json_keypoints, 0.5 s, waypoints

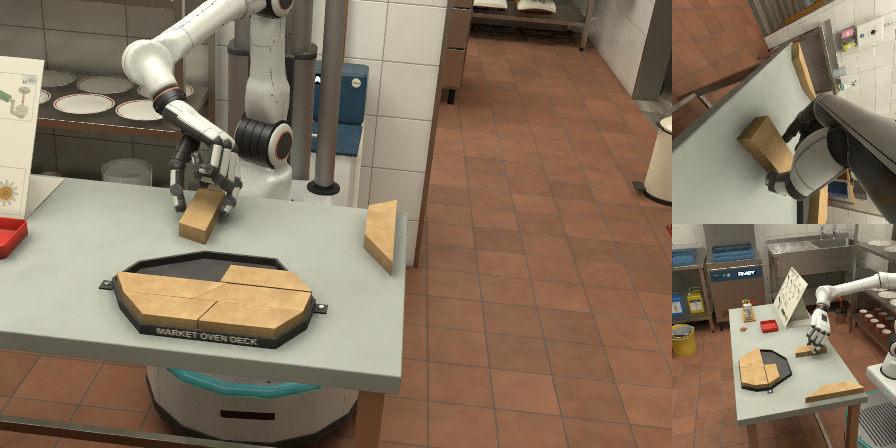R 541 -75 34, 52 -4 -85, 8 100 0, 39, tips 22 25 177, 21 108 178, 9 62 105, -14 57 93, -30 56 85. Base. Camera 1934 143 730, -89 2 -46, -1 100 7
{"arm": {"points": [477.9, -70.1, 135.9, 538.2, -104.4, 33.7, 543.0, -45.8, 33.7], "thumb": [21.6, 25.1, 176.8], "index": [20.9, 108.5, 177.9], "middle": [8.9, 62.1, 105.0], "ring": [-13.9, 57.1, 93.4], "little": [-30.4, 55.6, 84.5]}, "base": [0.0, 0.0, 0.000]}

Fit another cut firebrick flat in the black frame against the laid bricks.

{"arm": {"points": [478.0, -70.1, 136.0, 539.3, -92.6, 33.9, 542.2, -57.7, 33.9], "thumb": [22.4, 47.7, 173.0], "index": [23.5, 86.9, 174.2], "middle": [8.9, 62.1, 102.0], "ring": [-13.9, 58.1, 90.4], "little": [-29.4, 55.6, 81.5]}, "base": [-0.1, 0.1, 0.000]}
